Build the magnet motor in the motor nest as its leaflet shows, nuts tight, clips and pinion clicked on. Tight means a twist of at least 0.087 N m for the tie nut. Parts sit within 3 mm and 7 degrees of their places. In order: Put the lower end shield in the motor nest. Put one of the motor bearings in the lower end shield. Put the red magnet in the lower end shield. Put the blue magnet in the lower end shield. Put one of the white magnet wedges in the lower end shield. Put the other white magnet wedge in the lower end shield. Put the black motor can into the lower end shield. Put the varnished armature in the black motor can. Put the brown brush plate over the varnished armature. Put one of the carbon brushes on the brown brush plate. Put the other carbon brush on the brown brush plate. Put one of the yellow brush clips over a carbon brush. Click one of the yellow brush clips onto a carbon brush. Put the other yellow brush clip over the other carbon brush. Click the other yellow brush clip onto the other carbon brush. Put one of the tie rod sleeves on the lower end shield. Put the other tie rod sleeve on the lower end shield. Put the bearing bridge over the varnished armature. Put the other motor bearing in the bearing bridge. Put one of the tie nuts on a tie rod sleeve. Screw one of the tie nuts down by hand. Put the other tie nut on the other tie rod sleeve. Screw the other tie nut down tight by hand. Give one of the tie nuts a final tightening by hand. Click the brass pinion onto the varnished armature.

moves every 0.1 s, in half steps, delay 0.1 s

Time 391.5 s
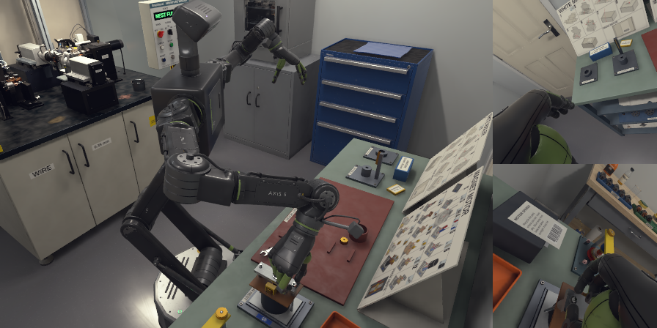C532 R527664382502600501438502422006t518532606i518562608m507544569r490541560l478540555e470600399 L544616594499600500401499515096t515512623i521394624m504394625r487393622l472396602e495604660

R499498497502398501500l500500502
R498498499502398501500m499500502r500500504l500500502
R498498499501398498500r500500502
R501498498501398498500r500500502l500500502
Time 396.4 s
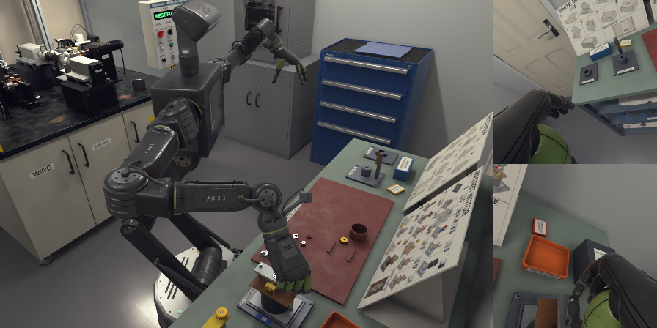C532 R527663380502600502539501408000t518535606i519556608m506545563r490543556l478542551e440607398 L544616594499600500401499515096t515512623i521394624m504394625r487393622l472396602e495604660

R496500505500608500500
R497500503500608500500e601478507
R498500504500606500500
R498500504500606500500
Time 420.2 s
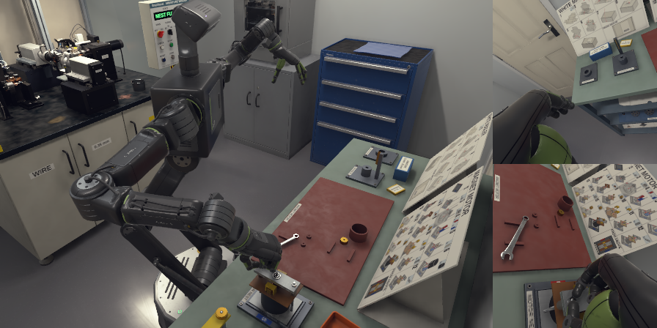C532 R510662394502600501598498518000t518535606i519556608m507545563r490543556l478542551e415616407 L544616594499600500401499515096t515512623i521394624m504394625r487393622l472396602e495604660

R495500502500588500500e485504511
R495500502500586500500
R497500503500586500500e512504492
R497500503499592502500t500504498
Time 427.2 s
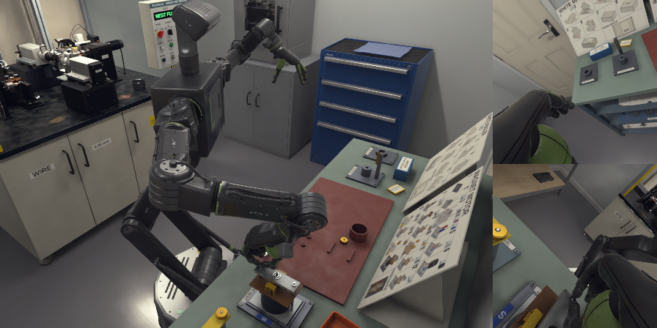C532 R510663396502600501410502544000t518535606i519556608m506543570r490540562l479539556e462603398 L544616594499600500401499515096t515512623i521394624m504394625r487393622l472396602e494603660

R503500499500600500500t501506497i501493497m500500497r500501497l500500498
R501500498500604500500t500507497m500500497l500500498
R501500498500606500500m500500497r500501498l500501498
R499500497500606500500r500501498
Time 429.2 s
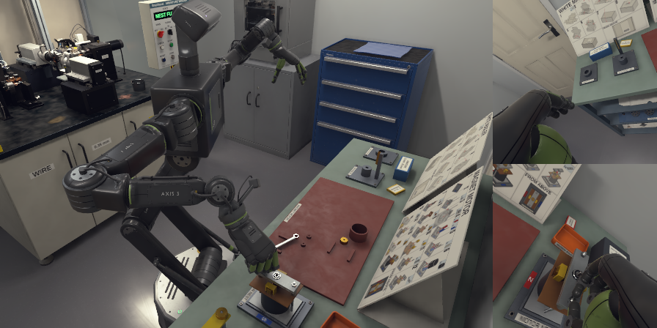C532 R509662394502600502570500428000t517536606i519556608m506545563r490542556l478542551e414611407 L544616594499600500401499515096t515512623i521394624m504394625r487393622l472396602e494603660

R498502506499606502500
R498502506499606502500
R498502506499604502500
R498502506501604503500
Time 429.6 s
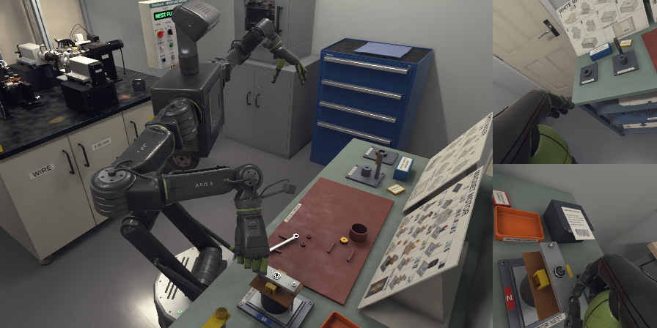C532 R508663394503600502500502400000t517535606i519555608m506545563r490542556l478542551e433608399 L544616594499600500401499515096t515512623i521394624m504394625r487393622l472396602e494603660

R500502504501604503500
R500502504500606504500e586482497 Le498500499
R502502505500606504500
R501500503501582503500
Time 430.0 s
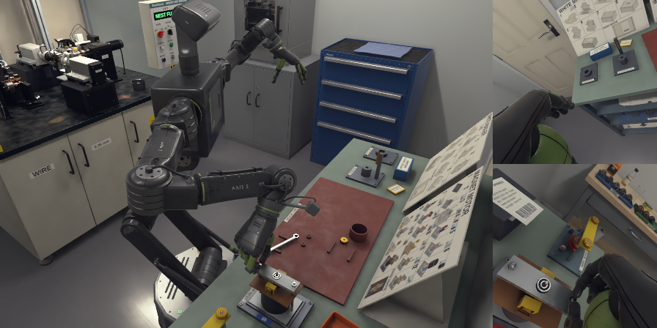C532 R508663395503600502430503428000t517535606i519555608m506544563r490542556l478542551e452605397 L544616594499600500401499515096t515512623i521394624m504394625r487393622l472396602e494603660

R501500503500540500500
hold
hold
hold
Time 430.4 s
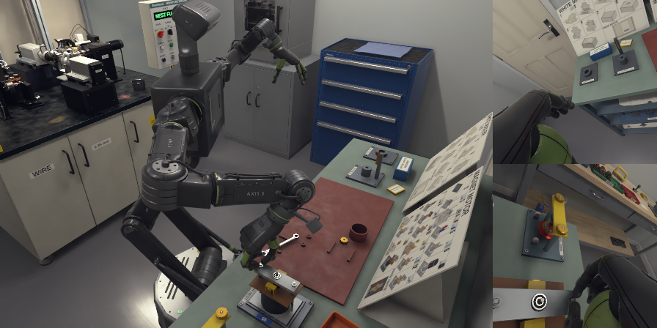C532 R508663396503600501409503459000t517535606i519555608m506544563r490542556l478542551e458602397 L544616594499600500401499515096t515512623i521394624m504394625r487393622l472396602e494603660

Rt501503498i500496498
Rt500499500i500499500
Rt500498500i500502500
R501502503502492501500t500495501i500505500
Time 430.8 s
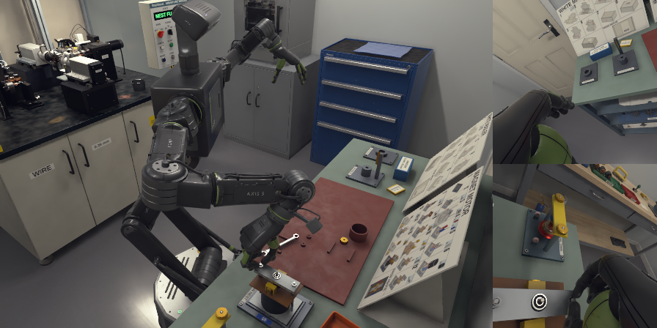C532 R509663396503600501409503459000t517535606i519555608m506544563r490542556l478542551e458602397 L544616594499600500401499515096t515512623i521394624m504394625r487393622l472396602e494603660

R500500500500454500500t500497500
R496498498500414500500
R496496498500396500500i499503500m500499503r500499502l500499501
R496496498498392499500m500500506r500499504l500500503
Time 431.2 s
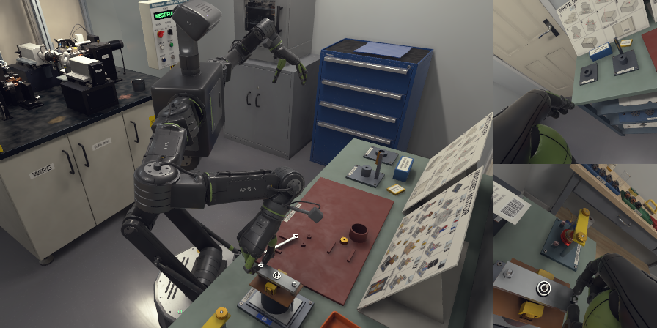C532 R509664395502600502434503425006t517532606i519560608m506544563r490542556l478542551e454604397 L545616594499600500401499515096t515512623i521394624m504394625r487393622l472396602e494603660

R497498497498392499500t501500500m500500506l500499503e403536509 Le502500501
R499498497500392500500m500500506r500499506l501498506
R501498498500392500500m500499505e386552530
R501498498499392497500r500499505l500500503 Le504502500
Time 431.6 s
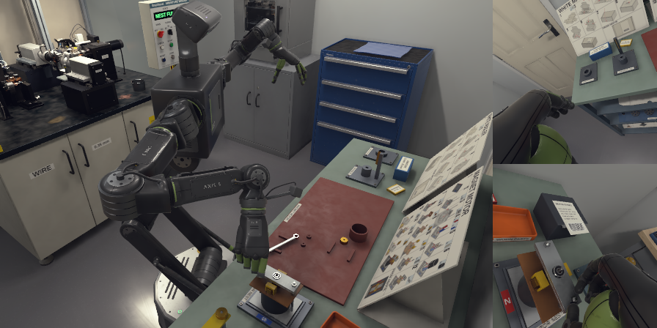C532 R508663395501600502508502400006t518532606i518563608m506544571r490541562l478539556e435610399 L544616594499600500401499515096t515512623i521394624m504394625r487393622l472396602e494603660

R502500501501392498500m500500502r500500502l501500502
R500500500501396498500r500500502e420510540
R503498499501406498500e444472526
R503500499501414498500e466454514
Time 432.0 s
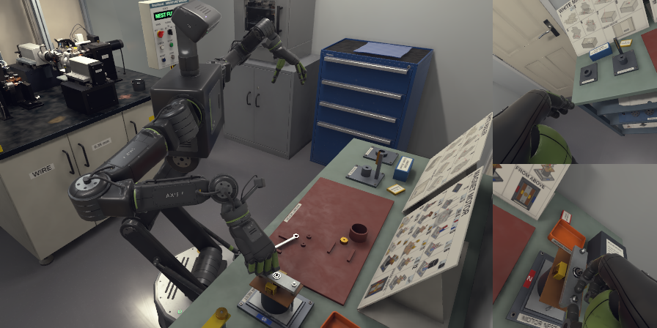C532 R509663394501600502576500435006t518532606i518563608m506543574r490540566l479539559e415617407 L544616594499600500401499515096t515512623i521394624m504394625r487393622l472396602e494603660

R503500499501418498500 Le502502501
R503498499502420496500
R504498500502422496500
R504498500501418498500e526506485
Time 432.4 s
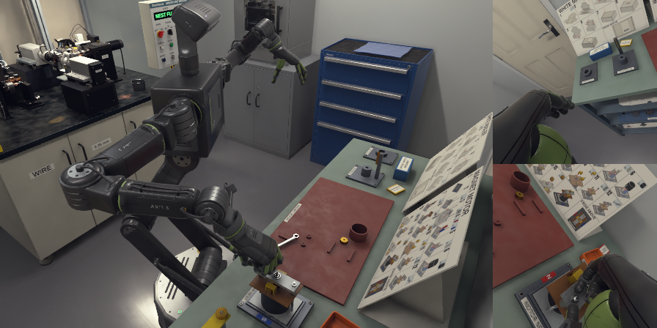C532 R509663394502600501599499489006t518532606i518563608m506543574r490540566l479539559e411611409 L544616594499600500401499515096t515512623i521394624m504394625r487393622l472396602e494603660

R502498501500412500500
R504498502500404500500
R503498503500398500500
R503498503500394500500
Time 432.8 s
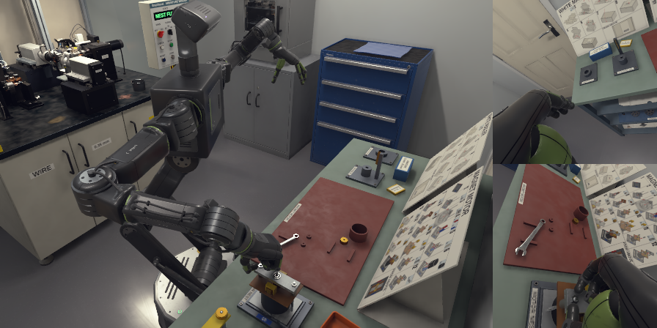C532 R510663394502600501585498553006t518532606i518563608m506543574r490540566l479539559e419611404 L544616594499600500401499515096t515512623i521394624m504394625r487393622l472396602e495604660

R503498503500392500500
R502498505500390500500
R500498506500390500500
R498500506499392502500e593480491
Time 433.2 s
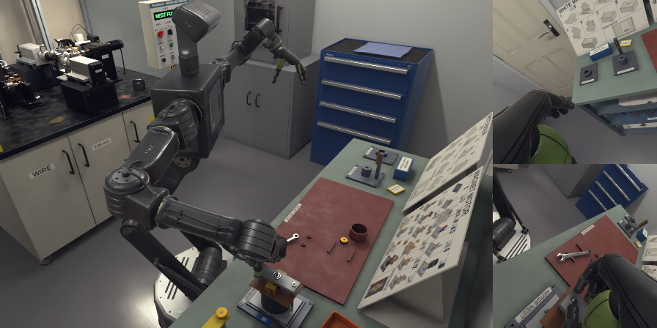C532 R510663395503600501521498598006t518532606i518563608m506543574r490540566l479539559e438608398 L544616593499600500401499515096t515512623i521394624m504394625r487393622l472396602e495604660

R497500503497392501500
R497498503497392501500e574482500 Le497500501
R497500503497390501500
R497498503497404501500
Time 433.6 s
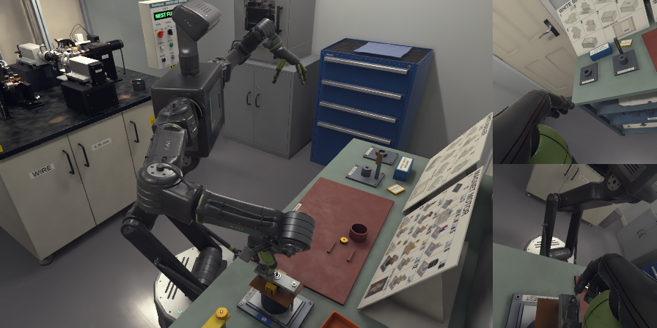C532 R510663396503600501444501583006t518532606i518563608m506543574r490540566l479539559e456604397 L544616594499600500401499515096t515512623i521394624m504394625r487393622l472396602e494603660

R495500502499444502500
hold
hold
R498498499
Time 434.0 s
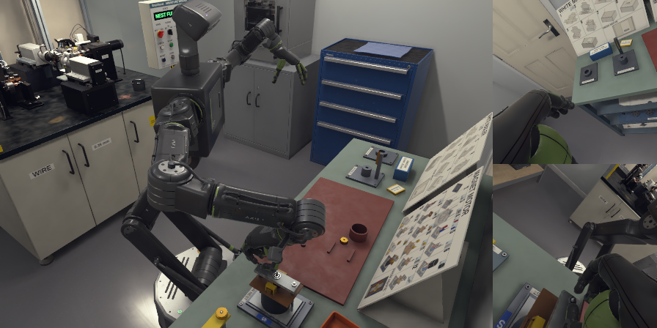C532 R510663396502600502419501559006t518532606i518563608m506543574r490540566l479539559e461603397 L545616594499600500401499515096t515512623i521394624m504394625r487393622l472396602e494603660

R500498500498500499500
R500498500497496501500
R498498499497494501500
R497498501
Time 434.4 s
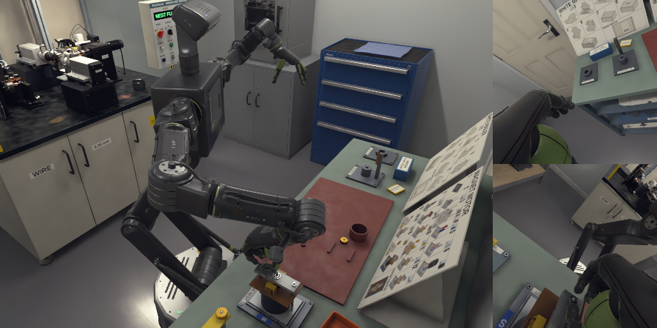C532 R510663396502600501418501557006t518532606i518563608m506543574r490540566l479539559e461603397 L544616594499600500401499515096t515512623i521394624m504394625r487393622l472396602e494603660

hold
hold
Rt500505500i501495499
hold
Ri501495500
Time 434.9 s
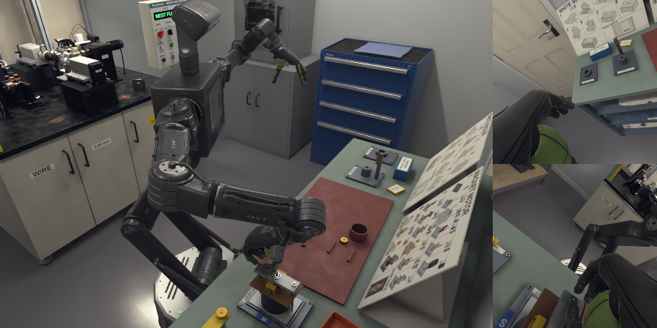C532 R510663396502600500417501556005t518533606i518562608m506543574r490540566l479539559e461603397 L544616594499600500401499515096t515512623i521394624m504394625r487393622l472396602e494603660

Rt500497500i500496500
Ri500496500
hold
Rt500501499i500498499r500500499
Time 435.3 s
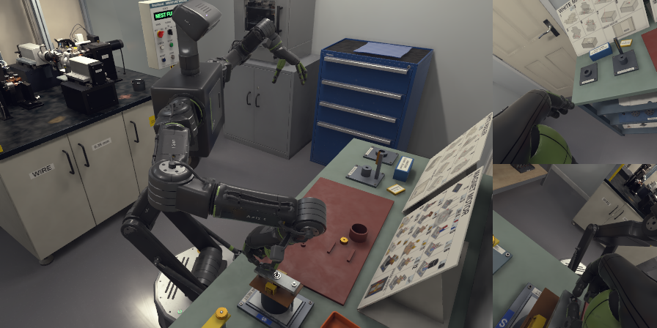C532 R510663396502600500417501556002t518533606i519556608m506543574r490540566l479539559e461603397 L544616594499600500401499515096t515512623i521394624m504394625r487393622l472396602e494603660

R500498500t500504499i500497498m500500498r500500497l500500498
Rt500504499m500500497l500500497
Rt500504499i501496498m500500497r500500497
Rt500505498i501495497m500500497r500500497l501500498
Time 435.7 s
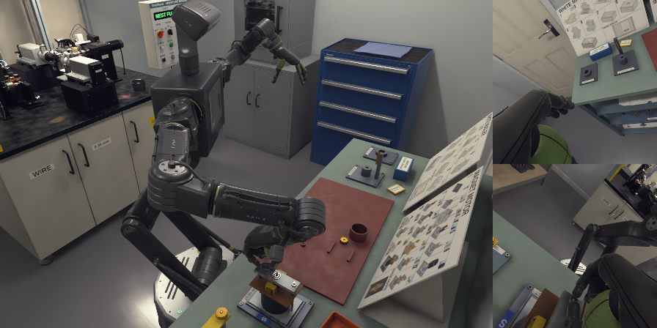C532 R510663396502600500417501556000t518535606i519556608m506543572r490540564l479539558e461603397 L544616594499600500401499515096t515512623i521394624m504394625r487393622l472396602e494603660

Ri501494497m500500497r500500497l501501498
R500498500500512500500t500506497i501493496m500500497r500500497l501501498
R502498501501554498500t501506497m500500497r500500497l500500498
R502500501501592498500m500500497l500500498
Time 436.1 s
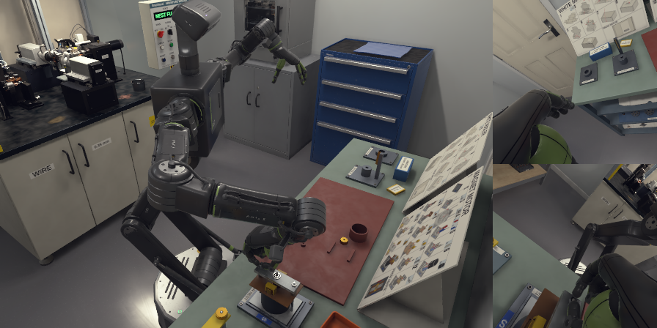C532 R510663396502600500419501559000t517535606i519556608m507543568r490540561l479540555e461603397 L544616594499600500401499515096t515512623i521394624m504394625r487393622l472396602e494603660

R501500498500606500500m500500497r500501497l500500498
R501498498500608500500
R501498498501610498500m500501498l500501499
R499500497501610498500e407518509
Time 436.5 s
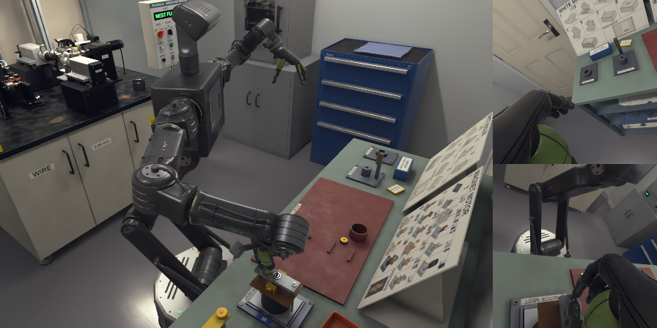C532 R510663395501600500479501598000t518535606i519556608m507543565r490541558l479540552e451605397 L544616594499600500401499515096t515512623i521394624m504394625r487393622l472396602e494603660

R499500497499610497500r500501499l500501499e404528518 Le504502502
R497500497498608499500
R499500497501608498500
R497500497501608498500m500501499r500502499l500501499e410520534
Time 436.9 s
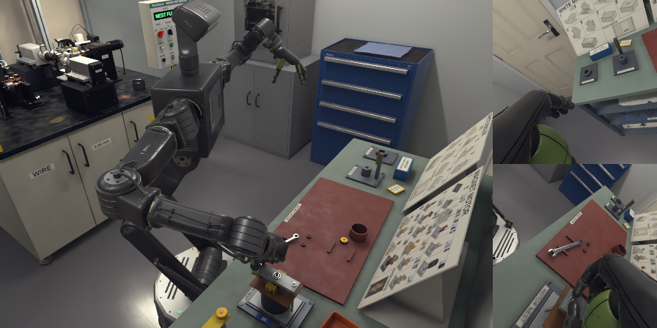C532 R511663395501600499557500582000t518535606i519556608m507544563r490541557l478541551e431610400 L544616594499600500401499515096t515512623i521394624m504394625r487393622l472396602e495604660

R496500498501602498500
R496500498499596497500
R496500498498588499500e451492525
R496500500500582500500
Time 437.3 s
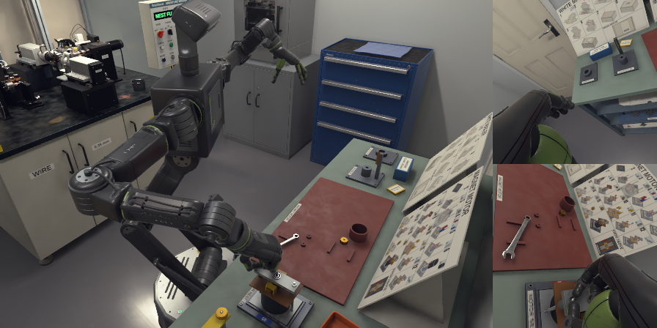C532 R510663394501600500598499521000t518535606i519556608m507545563r490543556l478542550e415611406 L544616594499600500401499515096t515512623i521394624m504394625r487393622l472396602e495604660

R496500500500580500500e478498512
R496500500500580500500e496510505
R497500503498582499500
R497500503497588501500
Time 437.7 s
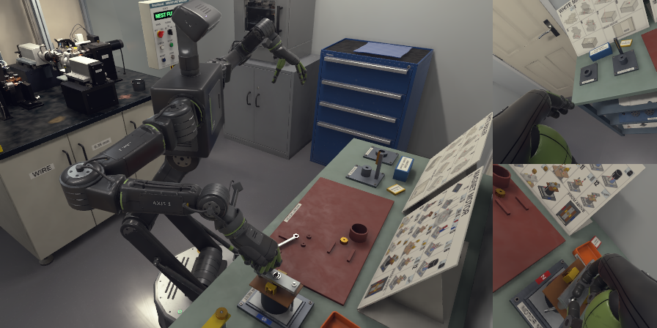C532 R509663394501600501592499462000t518535606i519556608m507545563r490543556l478542550e411611409 L544616594499600500401499515096t515512623i521394624m504394625r487393622l472396602e495604660

R497500503500594500500
R497500503500600500500e568496466
R497500503499604502500
R497500503499608502500
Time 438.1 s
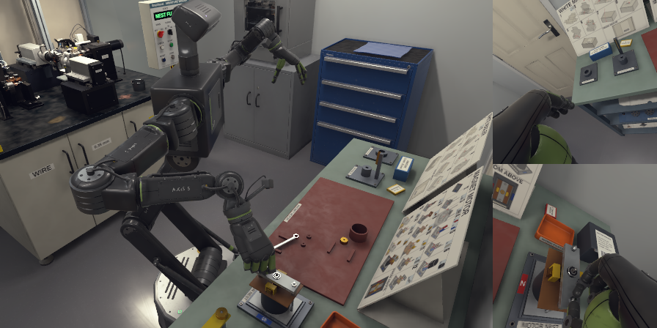C532 R509663394502600502547500412000t518535606i519556608m507545563r490543556l478542550e420610404 L544616594499600500401499515096t515512623i521394624m504394625r487393622l472396602e495604660

R498500504499610502500
R498500504499610502500
R500500504499608502500
R500500504501610503500
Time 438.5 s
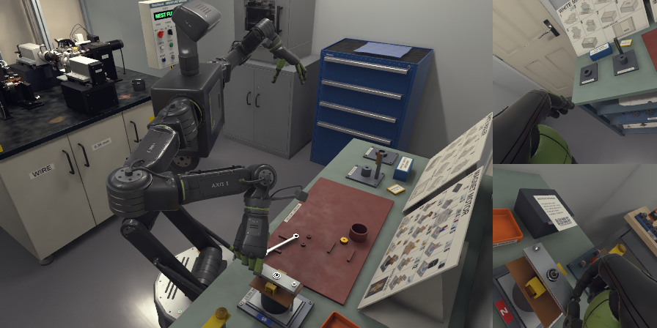C532 R508663395503600501469502405000t518535606i519556608m507545563r490543556l478542550e442607397 L544616594499600500401499515096t515512623i521394624m504394625r487393622l472396602e495604660

R500500504501610503500e578476500 Le500502500
R501500503501592503500
R501498503501552503500
hold
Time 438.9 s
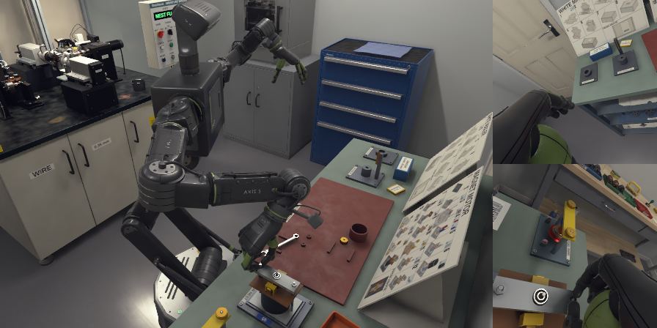C532 R509664395502600501412502453000t517535606i519556608m507545563r490543556l478542550e458603397 L544616594499600500401499516096t515512623i521394624m504394625r487393622l472396602e495604660

hold
Rt500505498i501494497
R499500502t500502499i500497499
Rt500499500i500501500
R501500503500492500500t500497501i500503500
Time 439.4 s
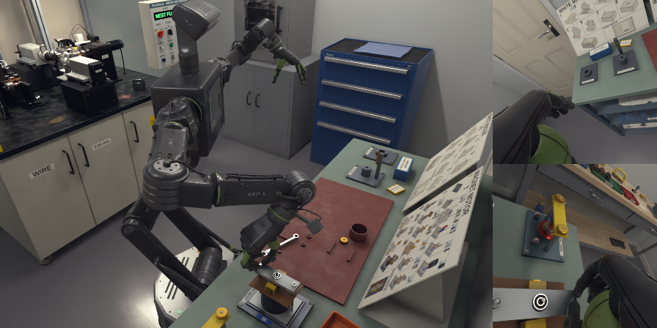C532 R509664396502600501409502459000t518535606i519556608m507545563r490543556l478542550e459602397 L544616594499600500401499515096t515512623i521394624m504394625r487393622l472396602e495604660

R500500500500456500500t500495501i499505500
R499498497500414500500t500498500
R497498497500396500500i499503500m500500501
R494498498500392500500i500502500m500499505r500499502l500499501e417526502
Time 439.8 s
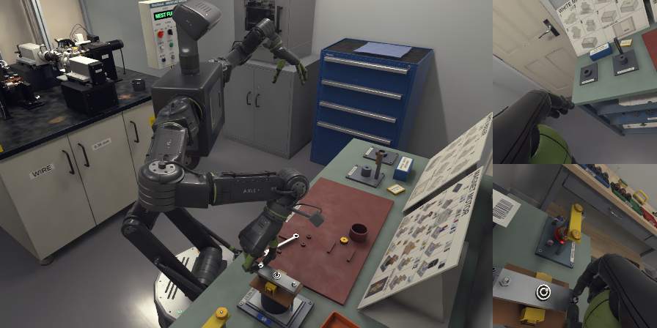C532 R509664395502600501427502432006t518531606i518560608m507545563r490543556l478542550e455603397 L545616594499600500401499515096t515512623i521394624m504394625r487393622l472396602e495604660

R496498498500392500500m500499506r500498506l500499504e402536511 Le499496502
R498496499500392500500m500500506r500498504l501498507
R501496498501392498500m500500506r500498506e387546531
R501500498500392500500m500499505r500499505l500500502
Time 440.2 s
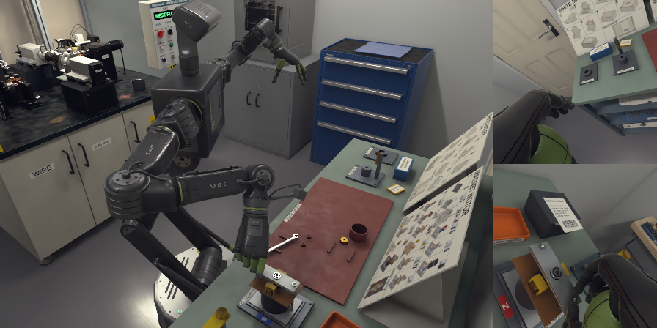C532 R509663395501600502498502400006t518532606i518562608m507544568r490541560l478541554e435610399 L544616594499600500401499515096t515512623i521394624m504394625r487393622l472396602e495604660

R503500499500394500500m500499504l500500502
R501500498501396498500
R501498498501404498500r500500501e442490530
R503498499501414498500e463460515
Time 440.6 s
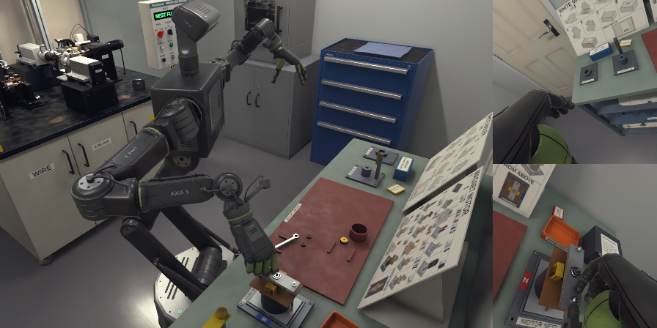C532 R509663394500600501570501428006t518532606i518562608m507543574r490540565l478540558e415616407 L544616594499600500401499515096t515512623i521394624m504394625r487393622l472396602e494603660

R503498499501420498500l500499501
R503498499501422498500
R504498500503420499500e509502493
R504498502503416499500l501500500
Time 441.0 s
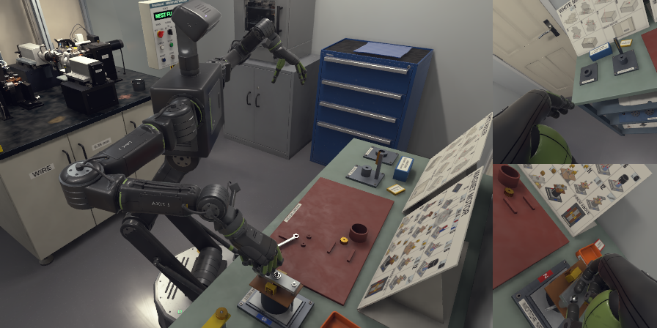C532 R509663394501600500598499482006t518532606i518562608m507543574r490540566l478539559e411610408 L544616594499600500401499515096t515512623i521394624m504394625r487393622l472396602e494603660

R504498502500410500500
R504498502500406500500e556510474
R503498503500398500500 Le502500501
R503498503500394500500
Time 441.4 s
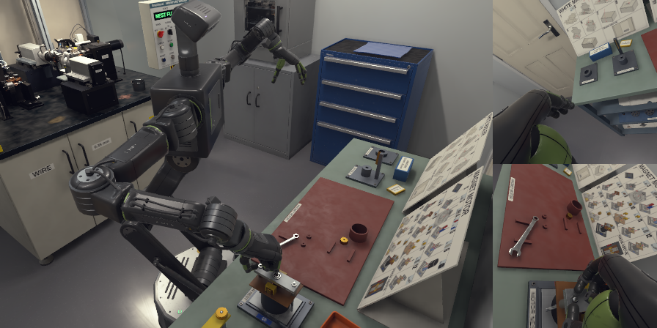C532 R510663394501600500589499545006t518532606i518562608m507543574r490540566l479539559e419612404 L544616594499600500401499515096t515512623i521394624m504394625r487393622l472396602e494603660

R502500505500392500500
R502498505500392500500
R498500504499392502500
R498500504499390502500
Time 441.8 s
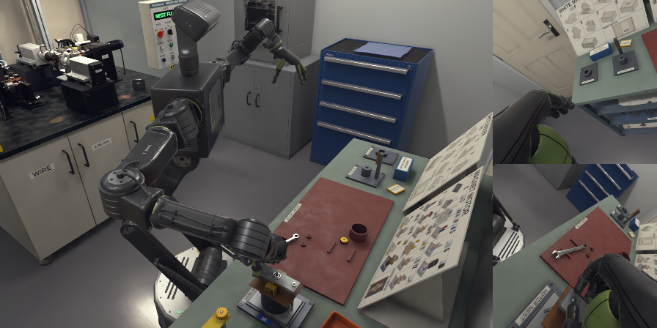C532 R511663395503600500531499595006t518532606i518562608m507543574r490540566l479539559e438608398 L544616593499600500401499515096t515512623i521394624m504394625r487393622l472396602e495604660

R498500506499390502500
R496498505497390501500
R495498502497392501500
R497500503498404504500e545488506
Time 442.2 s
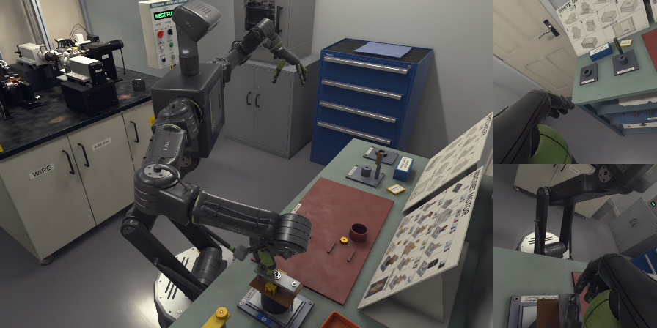C532 R510663396503600501453501588006t518532606i518562608m507543574r490540566l479539559e456604397 L545616593499600500401499515096t515512623i521394624m504394625r487393622l472396602e495604660

R497500503498444504500
hold
R496500498498498499500
R498498499
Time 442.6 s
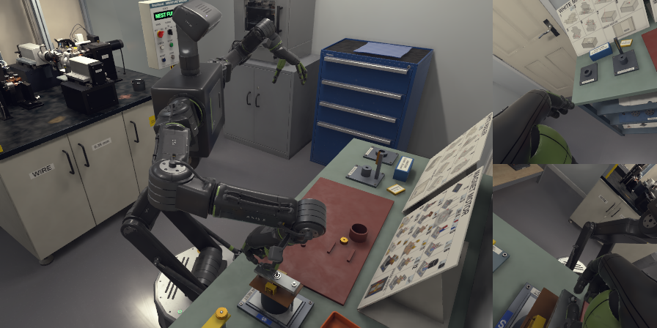C532 R510663396502600501419501559006t518532606i518562608m507543574r490540566l479539559e461603397 L545616594499600500401499515096t515512623i521394624m504394625r487393622l472396602e494603660

hold
hold
hold
R497498501502500501500t500504501i501495500
hold
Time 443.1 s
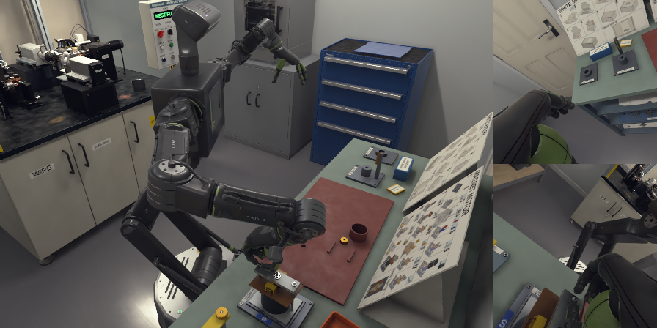C532 R510663396502600500419502559006t518532606i518562608m507543574r490540566l479539559e461603397 L544616594499600500401499515096t515512623i521394624m504394625r487393622l472396602e494603660

R497498501500500500500i500495500
Rt500499500i500495500
Rt500497500i500495500
Rt500499499i500499499
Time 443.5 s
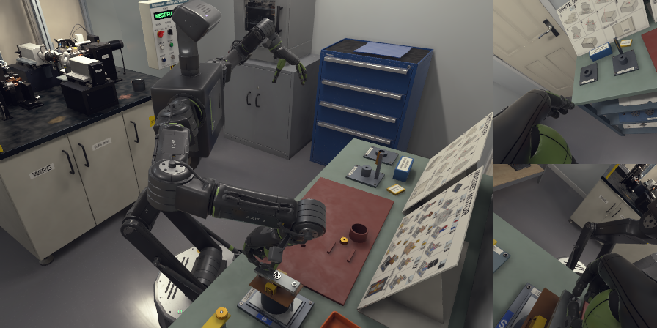C532 R510663396502600501419501559000t518535607i518557608m507544574r490540566l479539559e461603397 L544616594499600500401499515096t515512623i521394624m504394625r487393622l472396602e494603660

Rt501502498i501497497m500500499r500500499l500500499
R500498500t501505498i501496497m500500497r500500497l500500497
hold
Rt500505498i501494497m500500497r500500497
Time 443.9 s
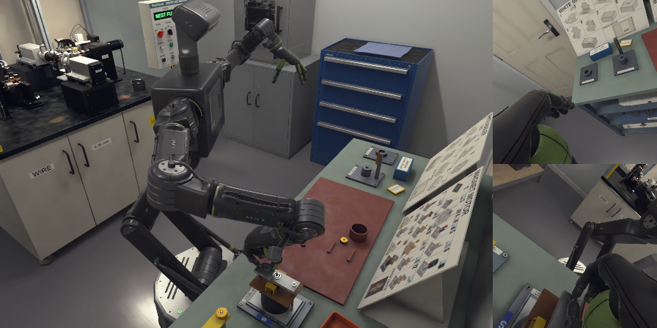C532 R510663396502600501419501559000t518535606i519556608m507544573r490540564l479539558e461603397 L544616594499600500401499515096t515512623i521394624m504394625r487393622l472396602e494603660

R500498500500514500500m500500497r500500497l501501498
R502498501500554500500t500506497i501493496m500500497l501501498
R503500499500590500500i501492496m500500497r500500497l500501498
R501500498500606500500m500500497l500500498
